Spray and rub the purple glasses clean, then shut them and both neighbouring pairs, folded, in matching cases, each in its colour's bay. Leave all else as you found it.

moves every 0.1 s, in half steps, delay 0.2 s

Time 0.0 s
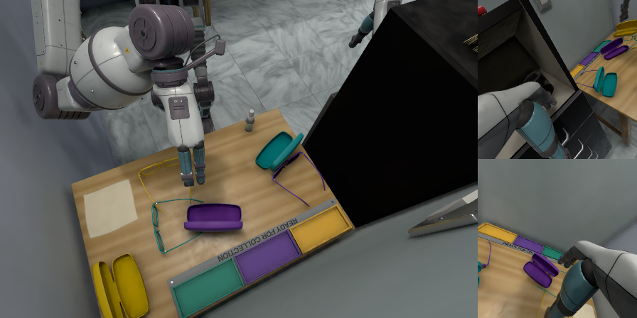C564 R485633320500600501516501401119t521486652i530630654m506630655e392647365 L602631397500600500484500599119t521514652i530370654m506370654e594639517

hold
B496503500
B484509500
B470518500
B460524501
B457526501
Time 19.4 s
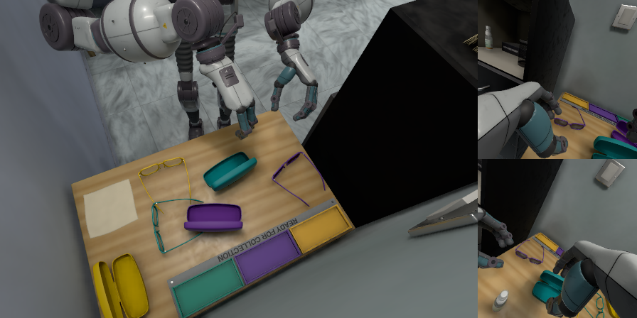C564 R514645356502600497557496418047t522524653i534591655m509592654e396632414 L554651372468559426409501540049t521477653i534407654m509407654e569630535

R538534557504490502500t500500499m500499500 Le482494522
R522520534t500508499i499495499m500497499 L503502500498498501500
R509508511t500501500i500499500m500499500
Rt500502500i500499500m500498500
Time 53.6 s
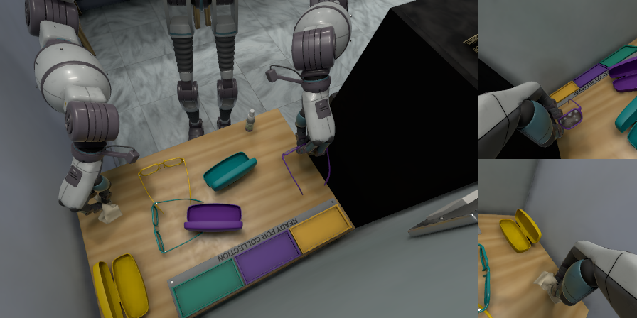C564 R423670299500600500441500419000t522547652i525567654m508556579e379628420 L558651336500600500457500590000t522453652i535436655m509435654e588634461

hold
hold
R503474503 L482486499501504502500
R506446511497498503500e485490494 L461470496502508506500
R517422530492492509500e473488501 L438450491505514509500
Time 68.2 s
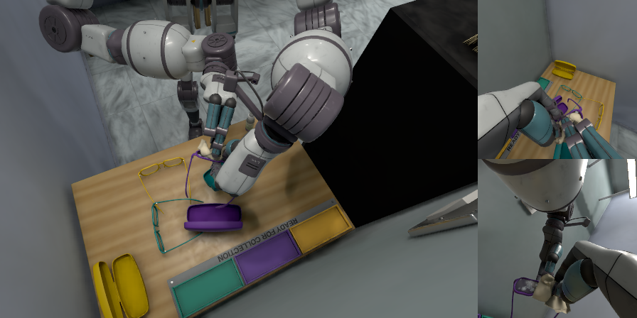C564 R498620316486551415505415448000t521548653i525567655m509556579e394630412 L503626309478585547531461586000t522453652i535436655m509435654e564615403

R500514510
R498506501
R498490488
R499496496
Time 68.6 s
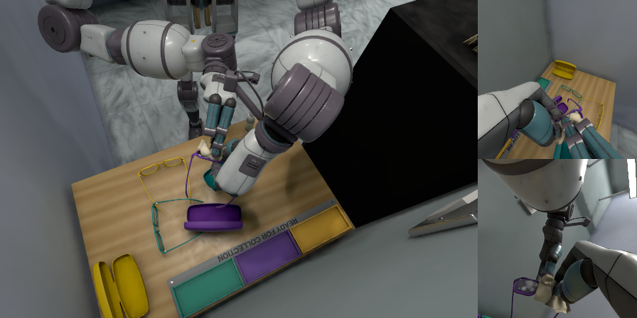C564 R498621316486551415505415448000t521548653i525567655m509556579e394630411 L503626309478585547531460586000t522453652i535436655m509435654e564615403

R499512508
R500506503
R501488489
R502482499
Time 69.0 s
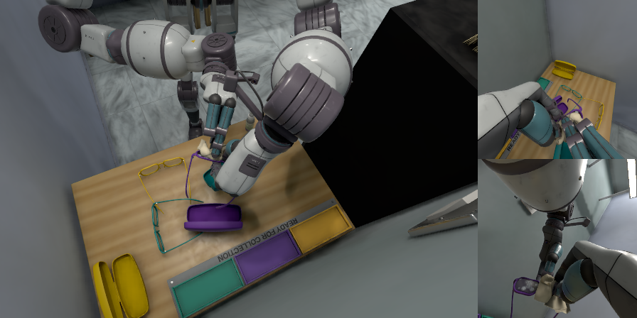C564 R498620316486551415505415448000t521548653i525567655m509556579e394630412 L503626309478585547531461586000t522453652i535436655m509435654e564615403

R499488524e494500502
R492488548
R484486557
R482490551
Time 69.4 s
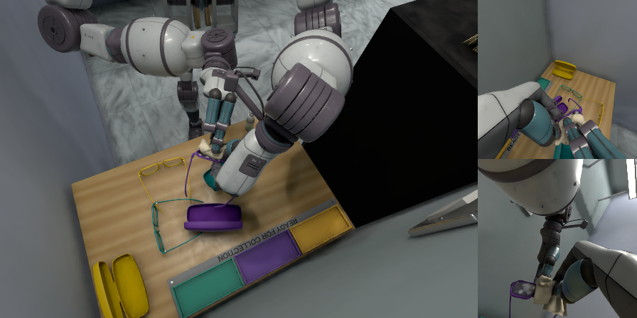C564 R497618320486551415505415448000t521547653i525567655m509556579e393630412 L504626309478585547532460586000t521453652i535437655m509435654e564615403

R482494538
R489498519
hold
hold
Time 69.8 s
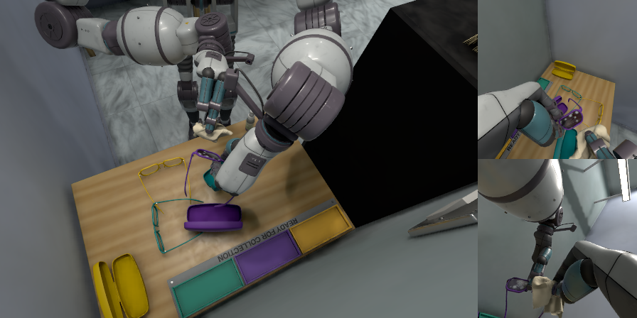C564 R494616329487551415505415448000t521547653i525567655m509556579e389631417 L503626310478585547532461586000t521453652i535437655m509435654e564615403

hold
hold
hold
R501500502
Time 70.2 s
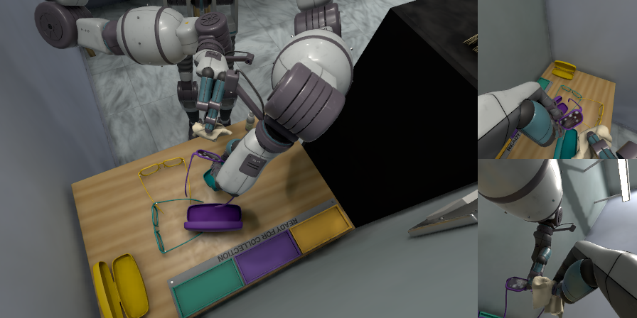C564 R494616328486551415505415448000t521547653i525567655m509556579e389631417 L504626309478585547532461586000t521453652i535437655m509435654e564615403

R501500502
hold
hold
hold
R503500482502494496500e492488486
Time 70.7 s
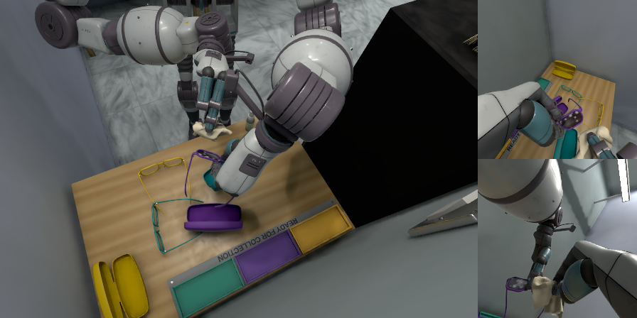C564 R494616329486551415505415448000t521547653i525567655m509556579e389631417 L503626309478585547532461586000t521453652i535437655m509435654e564615403

R507500464502490493500e488482479
R506508457502492493500e493486482
R507524464e500496490
R506526469
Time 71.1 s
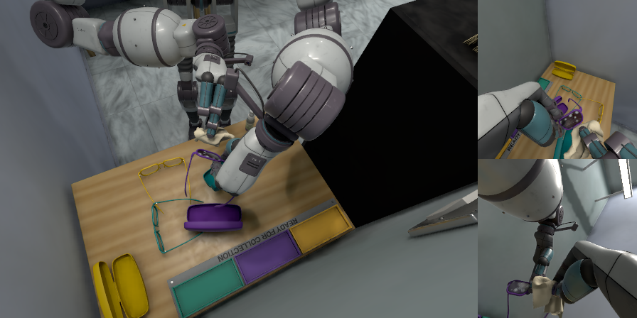C564 R495617323492553415504415447000t521547653i525567655m509556579e388629414 L503626309478585547532461586000t521453652i535437655m509435654e564614403

R506522475
R503504475
R501490479
R499498493
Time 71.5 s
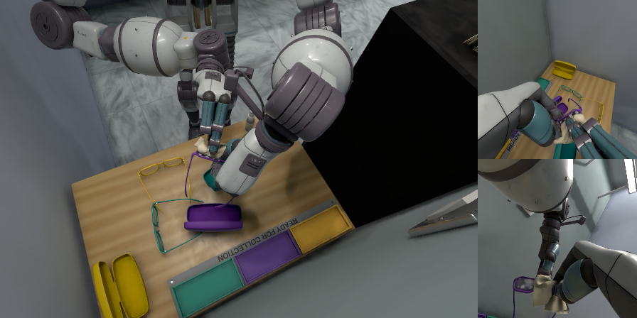C564 R496621317493553415504415447000t521548653i525567655m509556579e389629412 L504626309478585547532461586000t522453652i535436655m509435654e564614403

R499514511
R499512508
R500500497
R499494493
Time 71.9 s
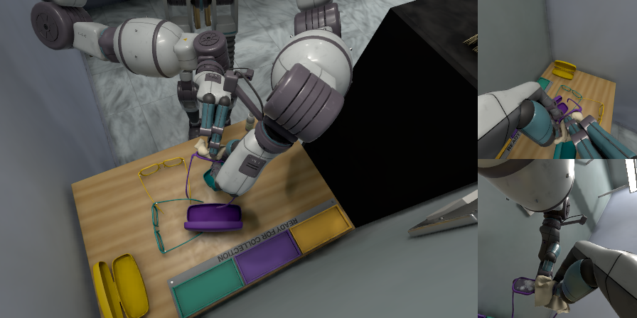C564 R496622317493553416504416447000t521548653i525567655m509556579e389629413 L503626309478585547531460586000t522453652i535436655m509435653e564615403

R499500496
hold
hold
hold
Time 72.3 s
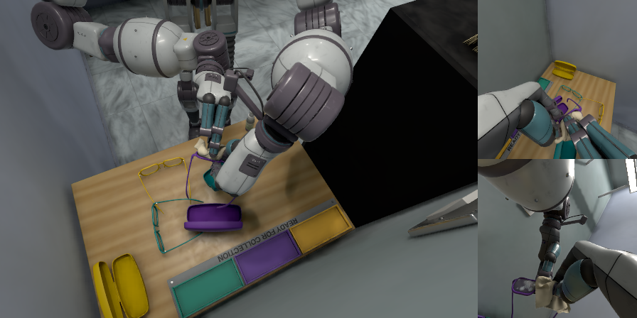C564 R496621316493553415504415447000t521548653i525567655m509556579e389629412 L503626309478585547531461586000t522453652i535436655m509435653e564614403

hold
R501496494
R501494492497498500500e497492490
R500504503e495496497
R498514514e495502507
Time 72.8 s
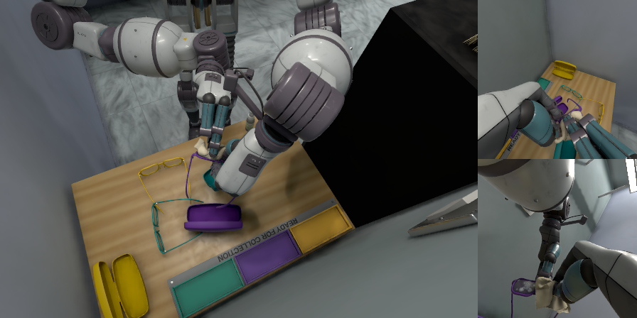C564 R497620315493552415504415448000t521548653i525567655m509556579e389628412 L503626309478585547531461586000t522453652i535436655m509435653e564614403

R504506502
R509490485
R508500494
R502514509
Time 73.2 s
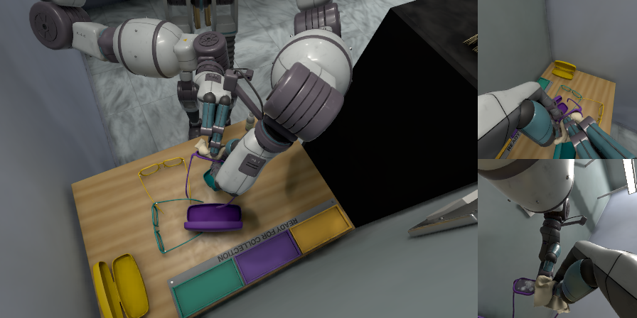C564 R497620316494552415504415448000t521548653i525567655m509556579e390628411 L503626309478585547531461586000t522453652i535436655m509435653e564614403

R498506504
R500490490
R499498496
R498512514
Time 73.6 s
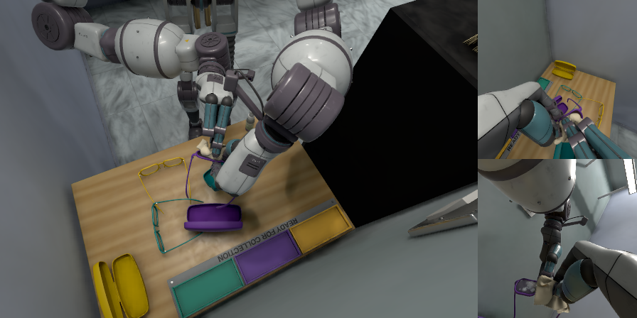C564 R498620316494552415504415448000t521548653i525567655m509556579e390628412 L503626309478585547531461586000t522453652i535436655m509435653e564614403

R499500527e493502508
R503476536498500504500e496498501
R528472554494496521500e507500497
R555490574492492538500e523506497
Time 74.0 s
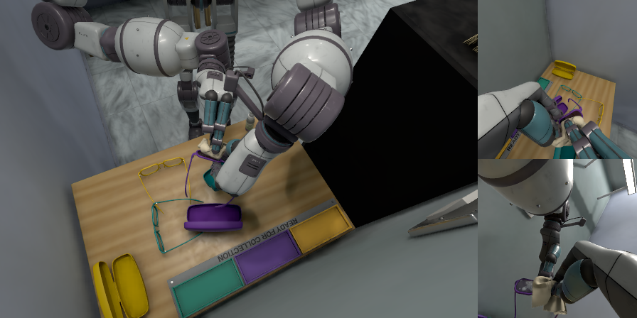C564 R498618322492551414507414449000t521548653i525567655m509556579e389629413 L503625309478585547532461586000t521453652i535437655m509435654e564614403

R571500579489492547500e532508492
R571502566486490550500e534504485
R559512529487490551500e524492473
R543522486487490551500e511478460
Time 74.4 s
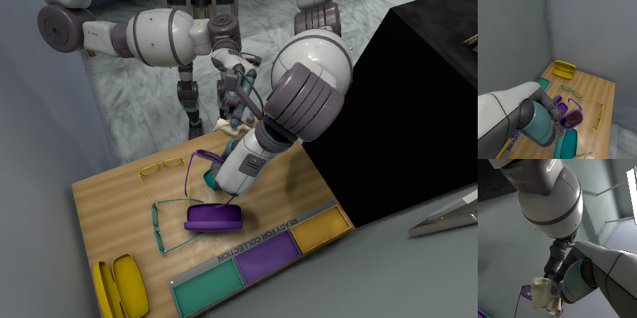C564 R512617337483539409539418458000t521548653i525567655m509556579e395630411 L504626309478585547532461586000t521453652i535437655m509435654e564614403

R529526443487488551500e499464447
R518532421489488550500e490458444
R511530424491490540500e491462451
R506518444494492528500e492470465
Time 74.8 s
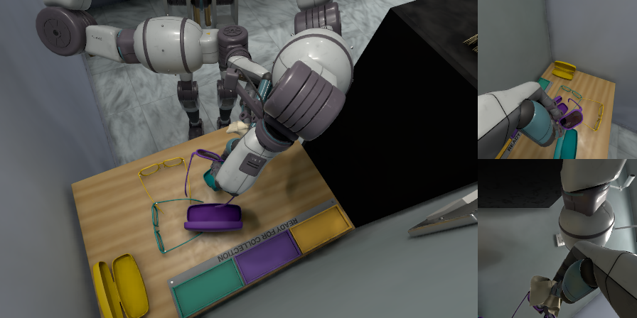C564 R518622325478523405569435468000t521548653i525567655m509556579e397624401 L503626309478585547532460586000t521453652i535437655m509435654e564614403

R502508470498496514500e495482481
R500504490
hold
hold
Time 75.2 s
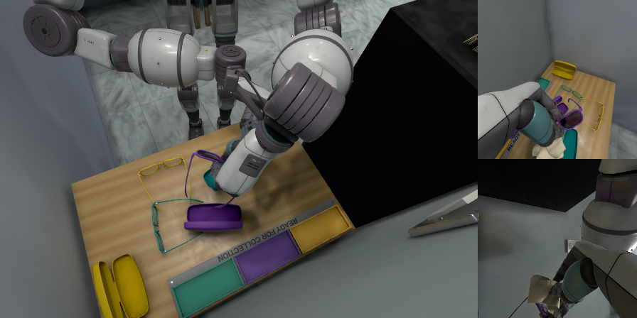C564 R518624319478519404576442471000t521548653i525567655m509556579e396620396 L503626309478585547532461586000t521453652i535437655m509435654e564614403

hold
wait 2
R498512491
R495526481500498497500
R491532473
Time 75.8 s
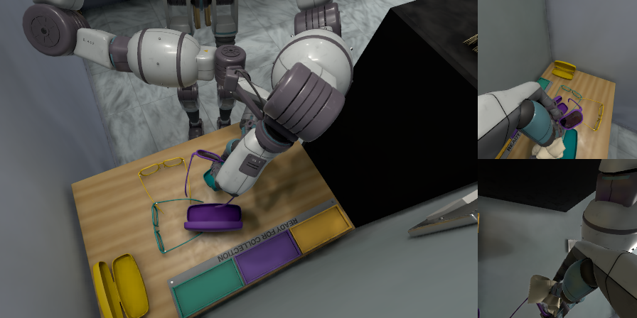C564 R518624319478519404576441471000t521548653i525567655m509556579e396620396 L503626309478585547532461586000t521453652i535437655m509435654e564614403

R490528472
R495508471
R498492476
R501496494
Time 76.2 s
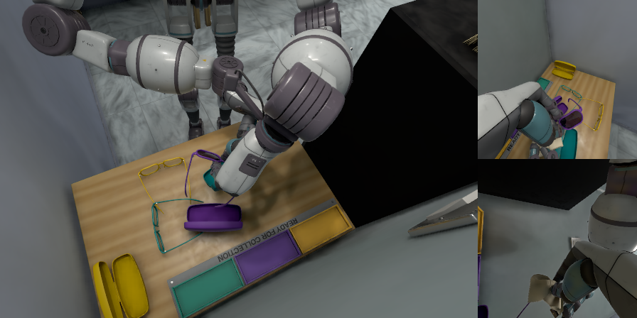C564 R517630313479519404575441472000t521548653i525567655m509556579e395620396 L503626309478585547532461586000t521453652i535437655m509434654e564614403

R500512513e500502503
R498510510
R499496496
R501492492
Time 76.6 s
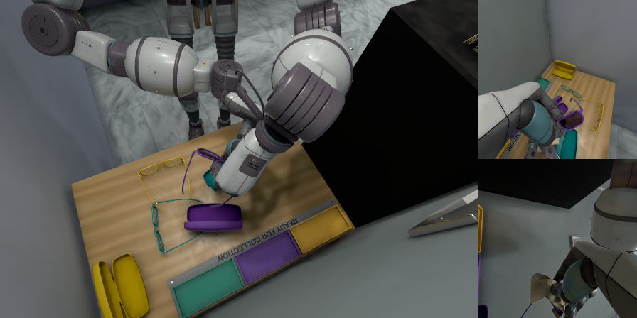C564 R517631313479520404575441472000t521548653i525567655m509556579e395619396 L503626309477585547532461586000t521453652i535437655m509434654e564615403

hold
hold
hold
R489488493
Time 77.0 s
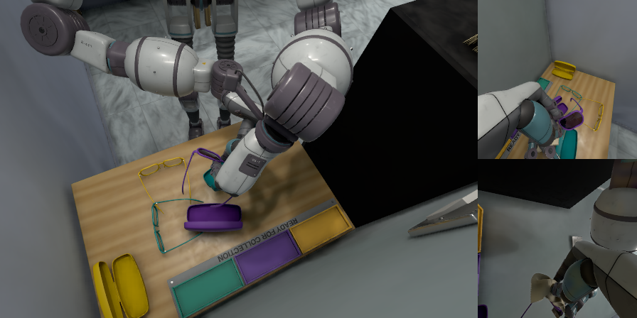C564 R517630312479520404575441472000t521548653i525567655m509556579e395619396 L503626309477585547532461586000t521453652i535437655m509434654e564614403

R481480489497500500500
R484490500
R492510512
R494502505
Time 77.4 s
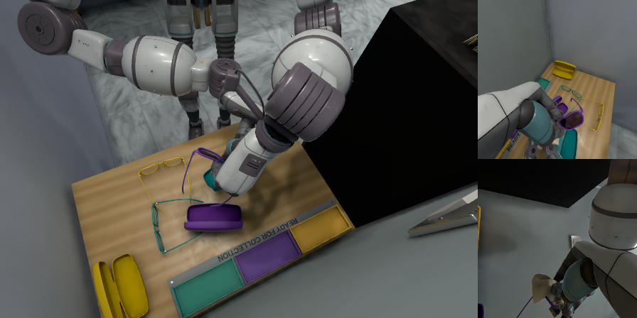C564 R515627311479519404575440472000t521548653i525567655m509556579e393618396 L503626309477585547532461586000t521453652i535437655m509434654e564614403

R494486492
R495492497
R498510510e496500501
R498506501
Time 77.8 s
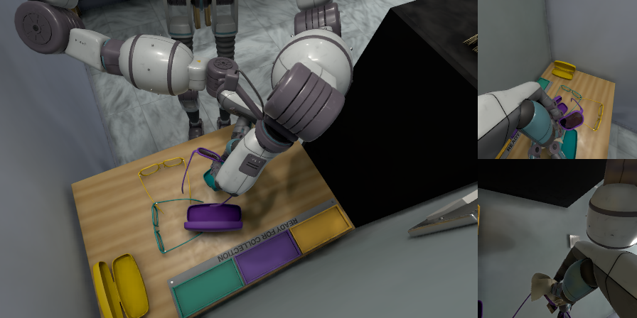C564 R514626312479518404575440472000t521548653i525567655m509556579e392618396 L503626309477585547532461586000t521453652i535437655m509434654e564614403

R500488487
R499496496
R499512508
R500504503
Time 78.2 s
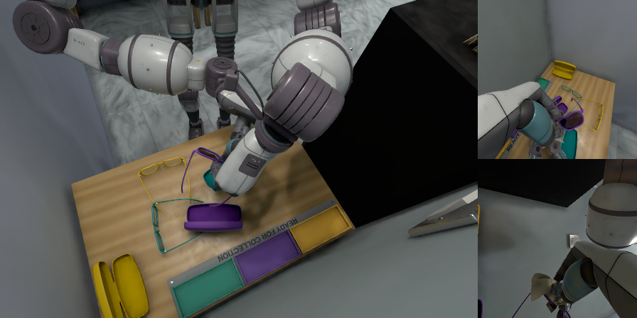C564 R513626312479518404575440472000t521548653i525567655m509556579e392618396 L503626309477585547532461586000t521453652i535437655m509434654e564614403

R501488489
R501496494
R499512508
R498504504
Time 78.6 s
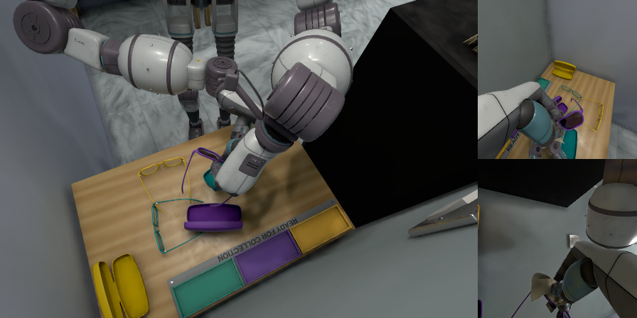C564 R513626312479518404575440472000t521548653i525567655m509556579e392618396 L503626309477585547532461586000t520453652i535437655m509434654e564614403

R500486490
R507486499e507494492
R519500523e513504500
R531508542e525516508
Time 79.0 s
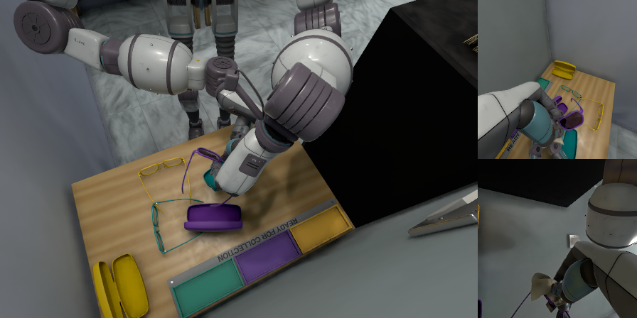C564 R514626312479518404575440472000t521548653i525567655m509556579e392618396 L503626309478585547532461586000t521453652i535437655m509434654e564614403

R539512545e533522512
R540516540e534522511
R534516526
R517510512
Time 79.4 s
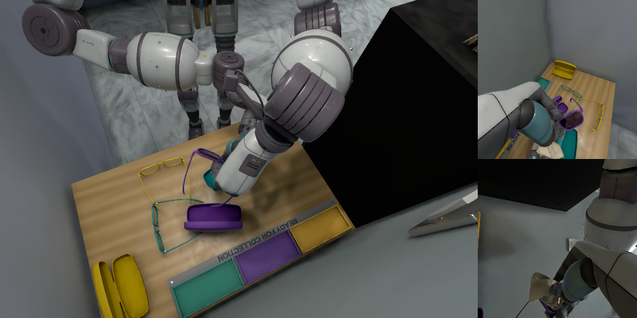C564 R520628320479519404575440472000t521548653i525567655m509556579e398622398 L503626309478585547532461586000t521453652i535437655m509434654e564614403

hold
R500500500
hold
hold
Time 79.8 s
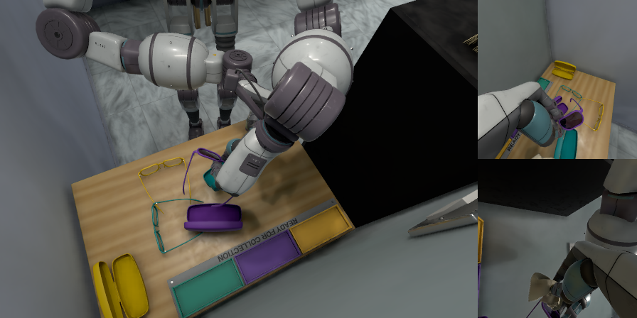C564 R523629322479518404575440472000t521548653i525567655m509556579e401623398 L504626309478585547532461586000t521453652i535437655m509434654e564615403

R500500500
hold
hold
R479500509503504495500
R454498519510510490500
